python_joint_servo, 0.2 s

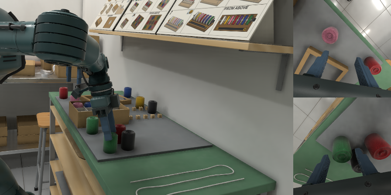R joints 98 46 -109 122 -107 77 -81, 422 -184 71, 24 -9 -97, 35 93 0, 56. L joints 89 86 -86 124 -88 93 -101, 338 366 127, -1 1 -100, -65 76 1, 58. Torso joints 387. Base. Camera 274 -961 369, 30 93 -22, 95 -29 9
right.servo_j([1.716, 0.809, -1.910, 2.125, -1.872, 1.350, -1.413])
right.gripper.move(0.056)
left.servo_j([1.550, 1.494, -1.500, 2.168, -1.540, 1.627, -1.757])
left.gripper.move(0.058)
torso.move(0.387)
base.move(0.000, 0.000, 0.000)

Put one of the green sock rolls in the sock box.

right.servo_j([1.708, 0.810, -1.915, 2.120, -1.883, 1.342, -1.415])
